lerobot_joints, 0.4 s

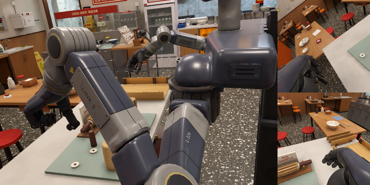R joints 76 89 -69 108 75 -66 75, 524 -284 268, 28 49 -83, 87 -50 0, 69, tips 15 7 125, 21 89 126, 4 93 125, -12 93 122, -27 95 107. L joints 92 89 -43 108 94 -97 25, 374 383 324, 3 -10 -99, -99 -10 -2, 31, tips 16 -14 111, 16 -77 108, 6 -44 74, -10 -40 66, -22 -39 60. Torso joints 522. Base. Camera -44 722 581, 45 -82 -36, -89 -44 -12
{"right_j1.pos": 76.5, "right_j2.pos": 89.3, "right_j3.pos": -69.2, "right_j4.pos": 107.7, "right_j5.pos": 75.2, "right_j6.pos": -65.8, "right_j7.pos": 74.8, "right_grip.pos": 72, "right_thumb_x.pos": 15.1, "right_thumb_y.pos": 6.5, "right_thumb_z.pos": 125.3, "right_index_x.pos": 21.0, "right_index_y.pos": 89.2, "right_index_z.pos": 125.6, "right_middle_x.pos": 4.1, "right_middle_y.pos": 92.8, "right_middle_z.pos": 125.3, "right_ring_x.pos": -12.4, "right_ring_y.pos": 93.3, "right_ring_z.pos": 121.6, "right_little_x.pos": -27.4, "right_little_y.pos": 94.7, "right_little_z.pos": 107.1, "left_j1.pos": 91.7, "left_j2.pos": 88.8, "left_j3.pos": -43.2, "left_j4.pos": 108.1, "left_j5.pos": 93.9, "left_j6.pos": -97.5, "left_j7.pos": 24.5, "left_grip.pos": 33, "left_thumb_x.pos": 15.9, "left_thumb_y.pos": -13.8, "left_thumb_z.pos": 111.1, "left_index_x.pos": 16.1, "left_index_y.pos": -76.9, "left_index_z.pos": 107.7, "left_middle_x.pos": 5.9, "left_middle_y.pos": -43.6, "left_middle_z.pos": 74.5, "left_ring_x.pos": -10.0, "left_ring_y.pos": -40.3, "left_ring_z.pos": 66.2, "left_little_x.pos": -21.8, "left_little_y.pos": -39.0, "left_little_z.pos": 60.2, "t1.pos": 521.8, "forward.pos": 0.0, "left.pos": 0.0, "turn_left.pos": 0.0}

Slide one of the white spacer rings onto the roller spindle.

{"right_j1.pos": 75.6, "right_j2.pos": 80.1, "right_j3.pos": -83.6, "right_j4.pos": 117.7, "right_j5.pos": 47.9, "right_j6.pos": -66.6, "right_j7.pos": 99.1, "right_grip.pos": 79, "right_thumb_x.pos": 15.2, "right_thumb_y.pos": 1.8, "right_thumb_z.pos": 124.2, "right_index_x.pos": 21.0, "right_index_y.pos": 92.0, "right_index_z.pos": 125.7, "right_middle_x.pos": 4.1, "right_middle_y.pos": 92.8, "right_middle_z.pos": 125.3, "right_ring_x.pos": -12.5, "right_ring_y.pos": 93.6, "right_ring_z.pos": 121.7, "right_little_x.pos": -27.7, "right_little_y.pos": 94.7, "right_little_z.pos": 107.2, "left_j1.pos": 85.9, "left_j2.pos": 80.7, "left_j3.pos": -56.0, "left_j4.pos": 115.3, "left_j5.pos": 80.1, "left_j6.pos": -87.2, "left_j7.pos": 39.9, "left_grip.pos": 25, "left_thumb_x.pos": 15.7, "left_thumb_y.pos": -18.5, "left_thumb_z.pos": 107.6, "left_index_x.pos": 16.6, "left_index_y.pos": -72.3, "left_index_z.pos": 106.9, "left_middle_x.pos": 5.9, "left_middle_y.pos": -43.6, "left_middle_z.pos": 72.5, "left_ring_x.pos": -10.0, "left_ring_y.pos": -40.3, "left_ring_z.pos": 64.7, "left_little_x.pos": -20.8, "left_little_y.pos": -39.1, "left_little_z.pos": 58.2, "t1.pos": 522.3, "forward.pos": 0.0, "left.pos": 0.0, "turn_left.pos": 0.0}
